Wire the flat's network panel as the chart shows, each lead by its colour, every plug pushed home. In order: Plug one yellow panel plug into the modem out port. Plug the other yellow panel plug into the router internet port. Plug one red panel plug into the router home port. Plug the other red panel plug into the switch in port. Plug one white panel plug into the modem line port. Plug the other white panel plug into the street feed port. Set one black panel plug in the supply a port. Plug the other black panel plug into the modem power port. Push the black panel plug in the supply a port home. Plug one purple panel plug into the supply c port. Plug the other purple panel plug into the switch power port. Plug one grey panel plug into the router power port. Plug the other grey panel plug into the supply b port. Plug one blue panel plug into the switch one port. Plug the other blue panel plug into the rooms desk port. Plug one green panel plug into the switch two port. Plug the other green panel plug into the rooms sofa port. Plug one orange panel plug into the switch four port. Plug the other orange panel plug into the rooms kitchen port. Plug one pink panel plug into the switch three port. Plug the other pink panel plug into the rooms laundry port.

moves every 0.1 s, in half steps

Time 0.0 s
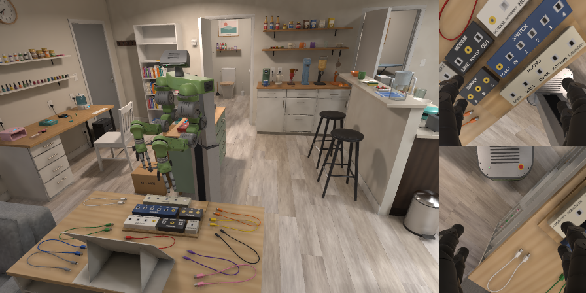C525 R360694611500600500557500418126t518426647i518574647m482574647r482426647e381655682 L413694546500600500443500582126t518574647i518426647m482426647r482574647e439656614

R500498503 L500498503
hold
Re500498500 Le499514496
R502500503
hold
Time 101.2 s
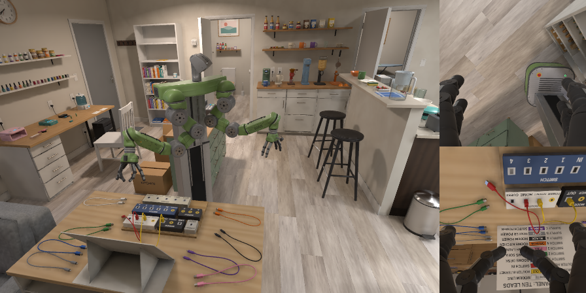C525 R358684545496587452599497485126t518417642i518583643m482518646r482482647e419668608 L580698647500600500421500438126t518574647i518426647m482426647r482574647e513662669

B448472500
B444470500
B440468500
B437466500
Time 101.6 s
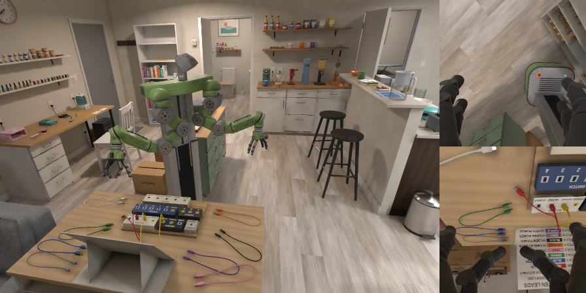C525 R334684556496587452599497485126t518417642i518583643m482518646r482482647e396668619 L555698658500600500421500438126t518574647i518426647m482426647r482574647e490662679

B436466500
B436466500
B437467500
B440468500
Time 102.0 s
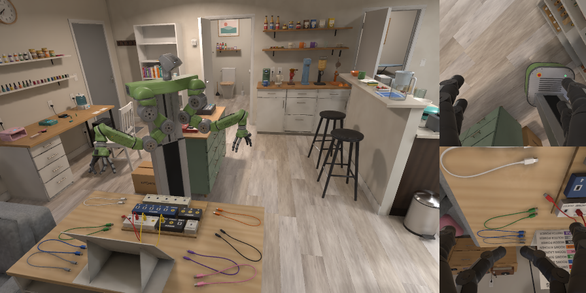C525 R306684568496587452599497485126t518417642i518583643m482518646r482482647e368668631 L528698670500600500421500438126t518574647i518426647m482426647r482574647e463662691

B445471500
B450473500
B457477500
B464481501
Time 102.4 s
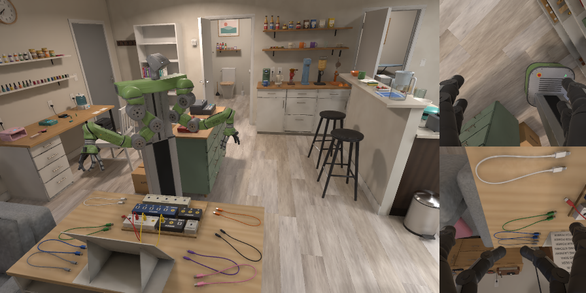C525 R285684577496587452599496485126t518417642i518583643m482518646r482482647e346668640 L507697679500600500421500438126t518574647i518426647m482426647r482574647e441662700

B472485501
B481490500
B490495499
hold
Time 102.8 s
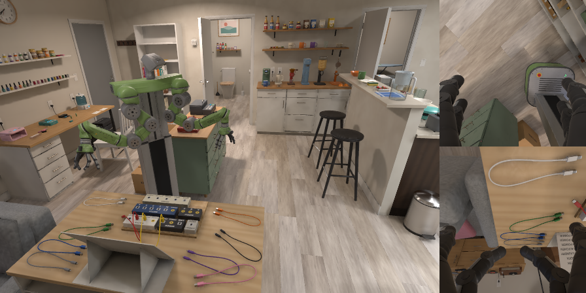C525 R277684580496587452599496485126t518417642i518583643m482518646r482482647e337668645 L500697682500600500421500438126t518574647i518426647m482426647r482574647e432662705

hold
hold
hold
hold
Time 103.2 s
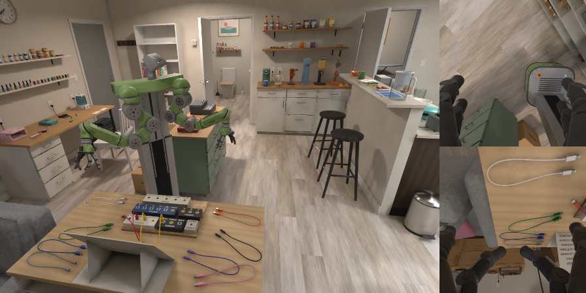C525 R279684580496587452599497485126t518417642i518583643m482518646r482482647e338668645 L501698682500600500421500438126t518574647i518426647m482426647r482574647e432662705

hold
R496490501501494504500
R498484494501488512500
R498488484505480524500
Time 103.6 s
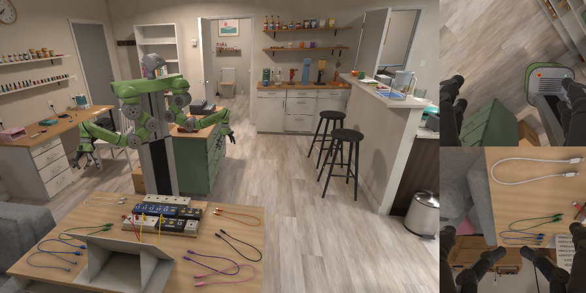C525 R278682579494587452600502491126t518417642i518583643m482518646r482482647e337668644 L500698682500600500421500438126t518574647i518426647m482426647r482574647e432662705

R499502471508472531500
R510526449513464542500
R522552430518464546500
R542568421524468544500
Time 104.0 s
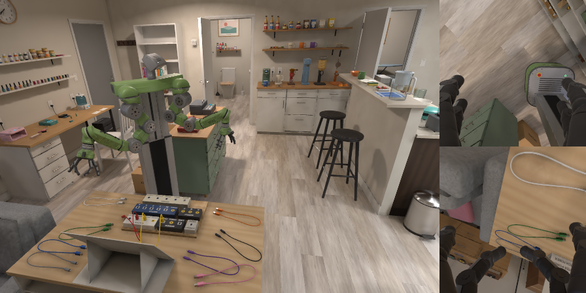C525 R281689568479588458594530516126t518417642i518583643m482518646r482482647e336676642 L500698682500600500421500438126t518574647i518426647m482426647r482574647e432662705

R559570421527476537500
R577566425530482528500
R586560431532488521500
R593552438533490516500
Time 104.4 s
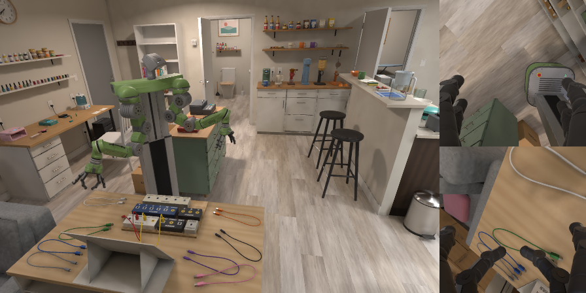C525 R296703553465590475584542536126t518417642i518583643m482518646r482482647e338680636 L501698682500600500421500438126t518574647i518426647m482426647r482574647e432662705

R600548443535492512500
R605540447539494506500
R607536450543496501500
R611534455548496498500
